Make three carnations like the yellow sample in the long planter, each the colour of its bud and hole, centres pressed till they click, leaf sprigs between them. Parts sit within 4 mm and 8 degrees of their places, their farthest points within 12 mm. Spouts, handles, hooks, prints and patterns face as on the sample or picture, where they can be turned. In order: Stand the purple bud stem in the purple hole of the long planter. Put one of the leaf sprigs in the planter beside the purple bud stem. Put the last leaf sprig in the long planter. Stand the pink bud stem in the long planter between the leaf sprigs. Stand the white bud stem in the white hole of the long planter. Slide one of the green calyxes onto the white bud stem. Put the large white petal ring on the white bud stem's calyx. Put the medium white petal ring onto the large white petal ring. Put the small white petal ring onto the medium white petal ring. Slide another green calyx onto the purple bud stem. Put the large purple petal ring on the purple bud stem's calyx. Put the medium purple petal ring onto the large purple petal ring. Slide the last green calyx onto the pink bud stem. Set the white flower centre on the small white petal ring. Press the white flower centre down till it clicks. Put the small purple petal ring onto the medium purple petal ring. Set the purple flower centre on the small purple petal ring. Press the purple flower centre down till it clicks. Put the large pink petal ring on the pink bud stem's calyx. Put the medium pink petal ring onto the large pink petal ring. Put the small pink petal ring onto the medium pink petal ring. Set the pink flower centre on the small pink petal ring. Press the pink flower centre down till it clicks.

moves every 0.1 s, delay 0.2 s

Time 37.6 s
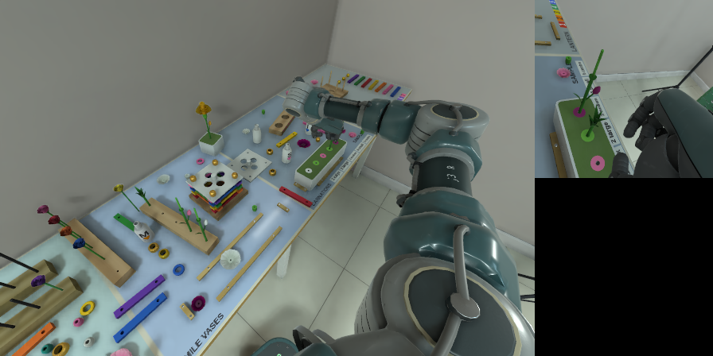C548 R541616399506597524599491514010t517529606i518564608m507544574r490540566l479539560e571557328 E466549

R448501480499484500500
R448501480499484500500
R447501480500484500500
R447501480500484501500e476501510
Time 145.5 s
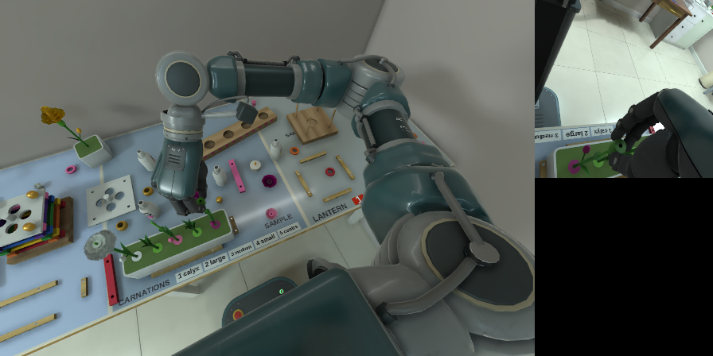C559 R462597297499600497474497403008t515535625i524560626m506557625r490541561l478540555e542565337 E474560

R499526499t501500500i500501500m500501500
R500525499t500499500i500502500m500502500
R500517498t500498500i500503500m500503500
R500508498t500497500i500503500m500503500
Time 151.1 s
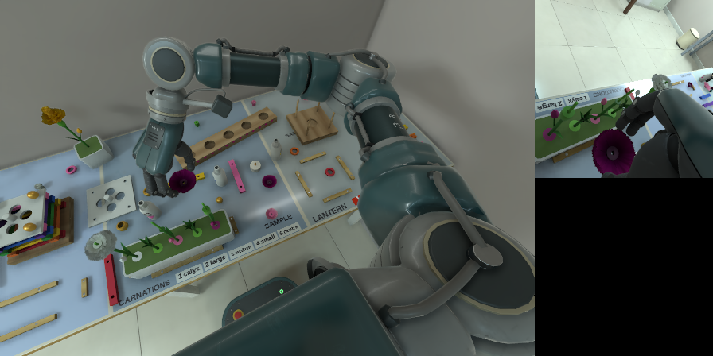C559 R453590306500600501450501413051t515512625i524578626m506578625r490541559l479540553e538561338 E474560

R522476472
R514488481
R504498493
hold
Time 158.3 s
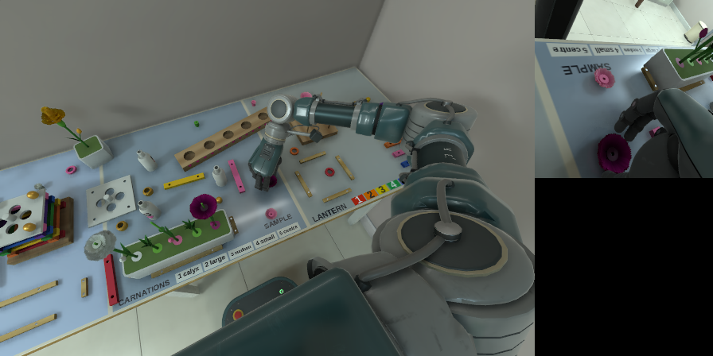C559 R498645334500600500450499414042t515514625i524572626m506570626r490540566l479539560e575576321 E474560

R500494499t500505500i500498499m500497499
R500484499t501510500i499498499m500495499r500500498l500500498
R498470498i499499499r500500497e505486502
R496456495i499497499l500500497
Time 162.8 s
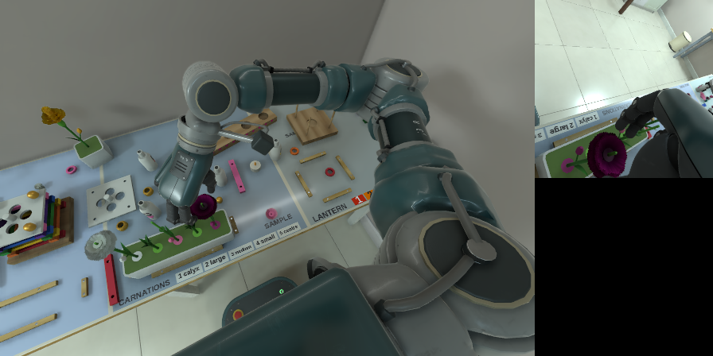C559 R462597295492600504449499414059t515507625i524581626m506580626r490540561l479540555e551564335 E474560

R490480527500515499500r500500502l500500502e504486501
R488488536499519499500r500500502e508488500
R487496540499519499500t500501500r500500502
R487502541500518499500r500500502l500501501
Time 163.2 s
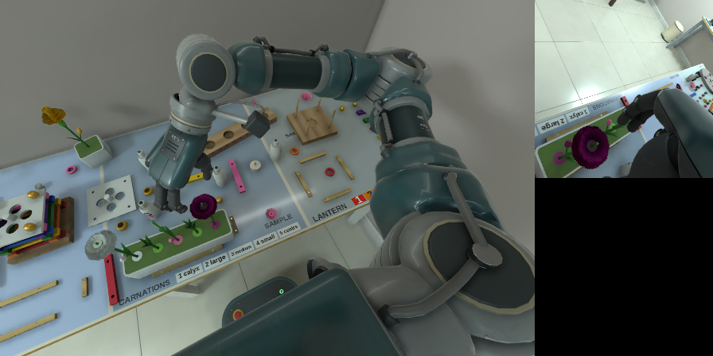C559 R459590303493600505437499422061t515509625i524584625m506584625r490540563l479538558e552560336 E474560

R486505541500518500500r500500502
R486509540500519500500
R486510540500519500500
R487511539500519499500
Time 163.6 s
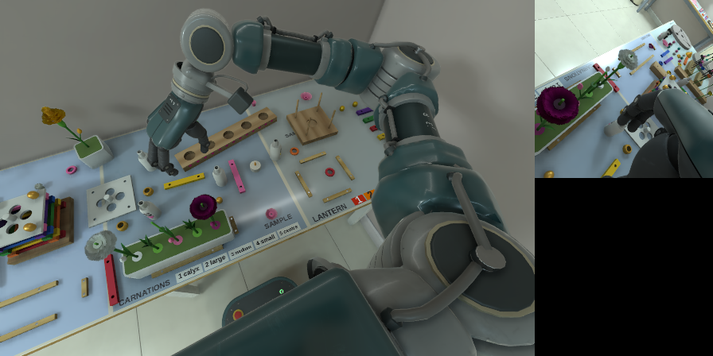C559 R453592324496600504416499446060t515509625i524584625m506584625r490540566l478539559e552560336 E474560

R487513539500518499500e496501501
R487514539500518500500e495501501
R486514539500519500500e493503501
R487515538500519500500e488503502
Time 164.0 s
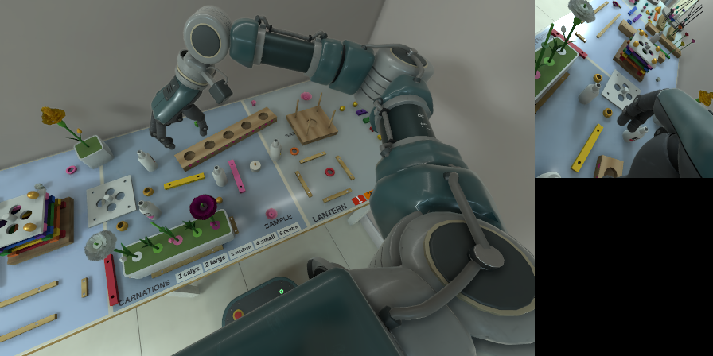C559 R449597340499600504405500468060t515509625i524584625m506584625r490540566l478539559e550561336 E474560

R487515538500518500500
R487514538500518500500
R487515538500519500500
R487515539500519500500
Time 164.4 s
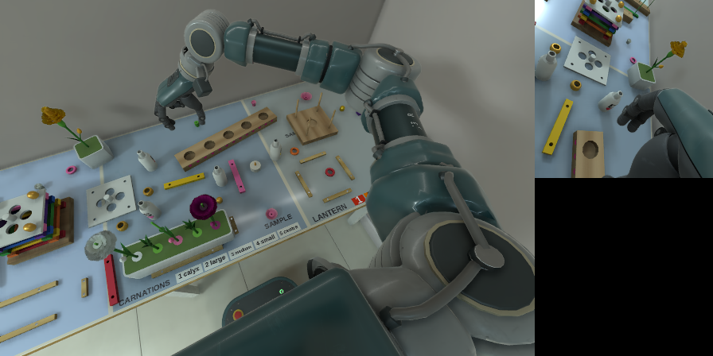C559 R443604359500600502400500499060t515509625i524584625m506584625r490540566l478539559e544562337 E474560

R486515539500519501500
R486514538500519501500
R487514538500518500500e474502500
R487515538500518500500e470499500
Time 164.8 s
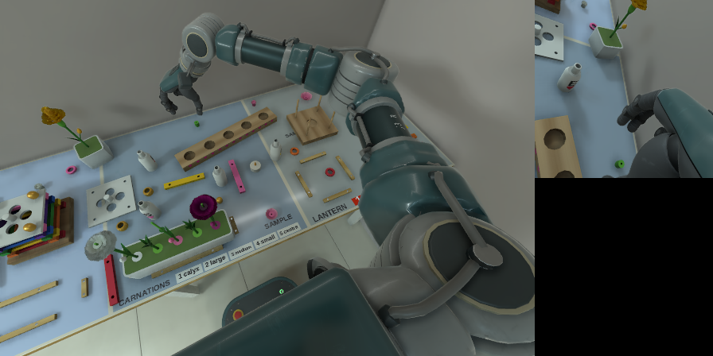C559 R438610375500600501403500524060t515509625i524584625m506584625r490540566l478539559e535564337 E474560

R487518536501519501500
R489525529501519501500
R492530521500517500500
R496521511500511500500
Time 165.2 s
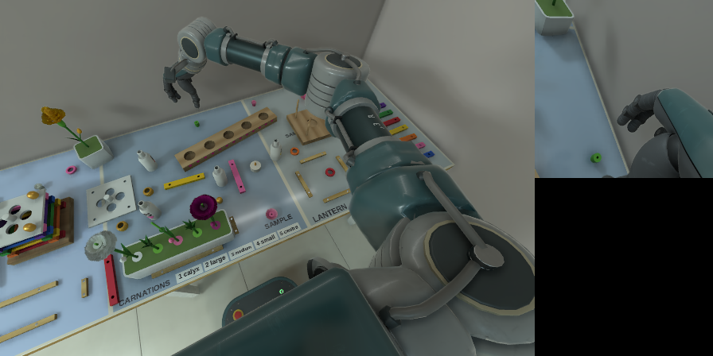C559 R433620393500600500415500553060t515509625i524584625m506584625r490540566l478539559e523565336 E474560

R498509502
R499502498
hold
hold
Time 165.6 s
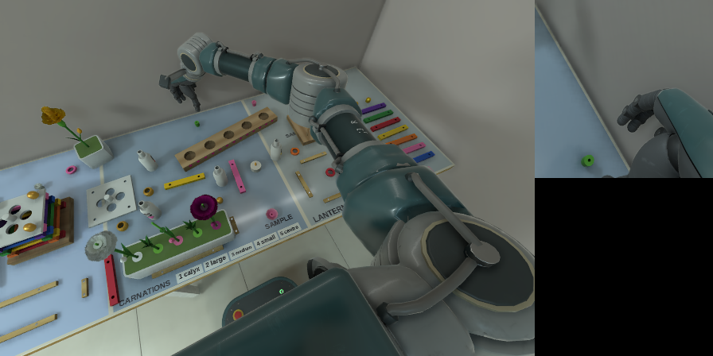C559 R432626396500600499421501561060t515509625i524584625m506584625r490540566l478539559e519568335 E474560

hold
hold
R500513499t500502500i500497500m500497500
R500528499t500505500i500495500m500495500
R500536499m500495500
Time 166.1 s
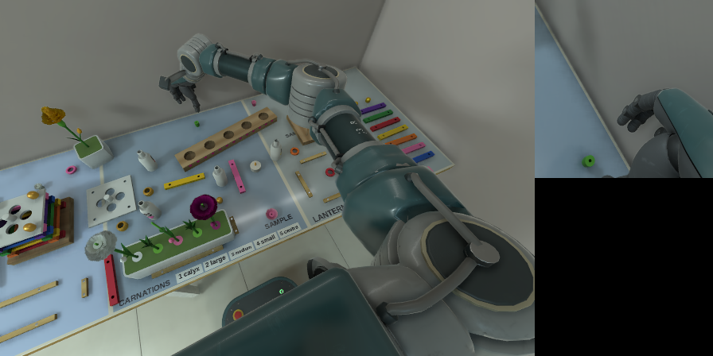C559 R432626396500600500421500561060t515509625i524584625m506584625r490540566l478539559e518569335 E474560

R500536499t500504500i500495500m500495500
R500531498t500504500i500495500m500495500
R500523498t500504500i500495500m500495500
R500513498t500504500i500495500m500495500
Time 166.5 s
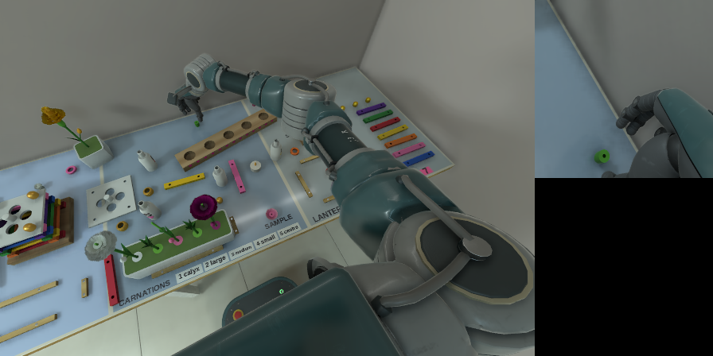C559 R432642396500600499421501561049t515514625i524578625m506578626r490540566l478539559e514576332 E474560

R500507498t500504500i500495500m500495500
Rt500504500i500495500m500495500
Rt500505500i500495500m500495500
Rt500505500i500495500m500495500
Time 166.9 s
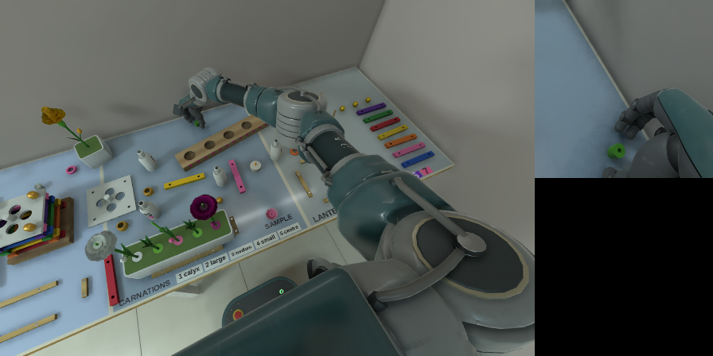C559 R432648396500600499421501561037t515519625i524571626m506571626r490540566l478539559e512578331 E474560

Rt500505500i500495500m500495500
Rt499505500i500494500m500495500
Rt499505500i500494500m500494500
Rt500505500i500494500m500494500
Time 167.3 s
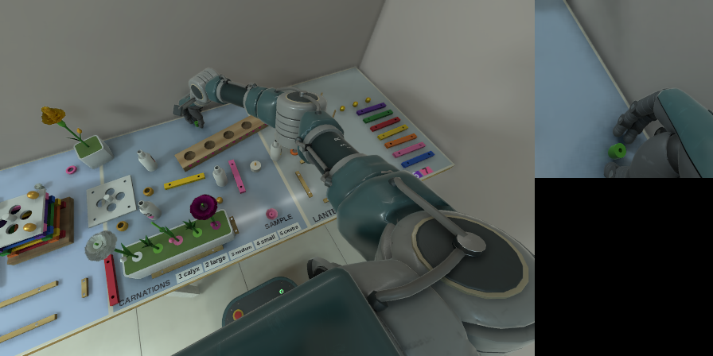C559 R432648396500600500421500561026t516524625i524566626m506566626r490540566l478539559e512578331 E474560

Rt500505500i500494500m500494500
Rt500505500i500494500m500494500
Rt500505500i500494500m500494500
Rm500494500
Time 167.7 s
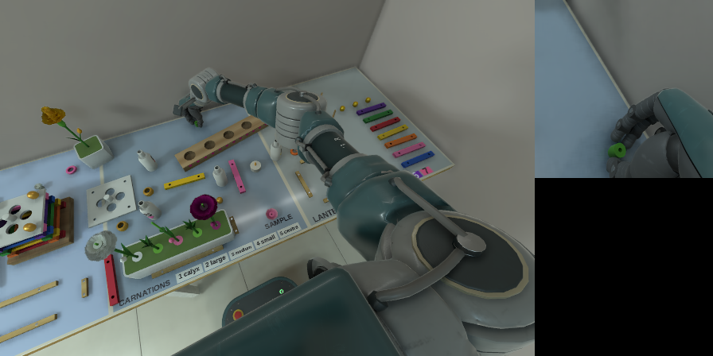C559 R432648396500600500421500561013t515530625i524558626m506559626r490540566l478539559e512578331 E474560

R501499497t500502499i499497499m500499499
Rt501507498i499496498m500498498r500500499
Rr500500497l501500498
R499499498i499497499
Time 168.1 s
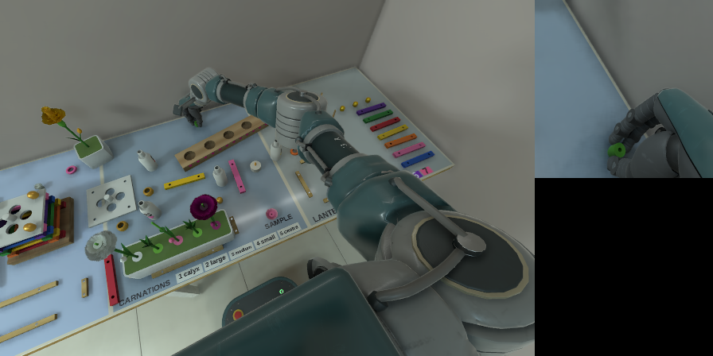C559 R432648396500600500421500561010t515530625i524555626m506555626r490540566l478539559e513578331 E474560

Rr500500497l501500497
R500493498
R500483498e505490504
R500474491500496500500r500501498l500501499e513486507
